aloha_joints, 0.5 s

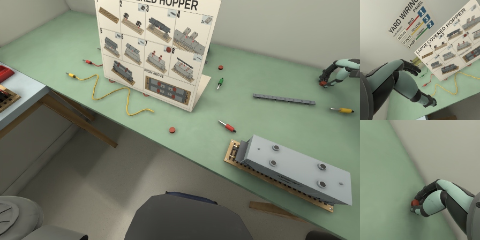R joints 68 76 -47 75 95 -61 27, 676 -422 813, 1 0 -100, 100 9 1, 13, tips 12 25 105, 18 51 105, 3 49 105. L joints 54 107 11 93 145 -120 56, 454 432 1148, 0 0 -100, -100 10 0, 72, tips 13 3 104, 17 -82 105, 3 -82 105. Torso joints 118. Base. Camera 227 16 1200, 47 14 -87, 18 -98 -6
[0.937, 1.872, 0.196, 1.623, 2.527, -2.098, 0.971, 0.90, 0.013, 0.003, 0.104, 0.017, -0.082, 0.105, 0.003, -0.082, 0.105, 1.191, 1.319, -0.814, 1.306, 1.658, -1.063, 0.473, 0.16, 0.012, 0.025, 0.105, 0.018, 0.051, 0.105, 0.003, 0.049, 0.105, 0.118, 0.000, 0.000, 0.000]

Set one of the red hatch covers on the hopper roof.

[0.936, 1.870, 0.202, 1.623, 2.529, -2.105, 0.976, 0.90, 0.013, 0.004, 0.104, 0.017, -0.082, 0.105, 0.003, -0.082, 0.105, 1.211, 1.336, -0.805, 1.318, 1.689, -1.098, 0.469, 0.00, 0.013, 0.036, 0.102, 0.017, 0.045, 0.103, 0.004, 0.045, 0.104, 0.118, 0.000, 0.000, 0.000]
